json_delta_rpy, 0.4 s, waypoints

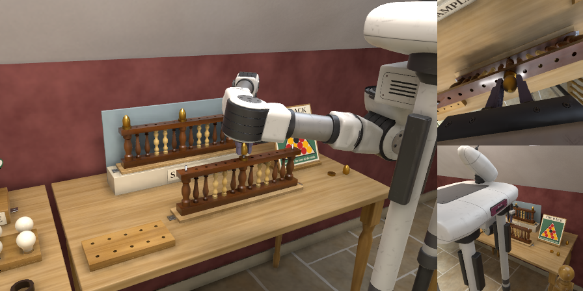R 662 57 187, 0 0 -100, -34 -94 0, 26. Base. Camera -121 853 635, 70 -61 -36, -65 -76 3

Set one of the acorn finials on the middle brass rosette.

{"arm": {"position": {"x": -1.2, "y": -0.7, "z": -6.1}, "rotation": {"roll": 0.0, "pitch": -0.3, "yaw": 0.0}, "grip": 0.00}, "base": {"forward": -0.2, "left": 0.1, "turn_left": 0.0}}
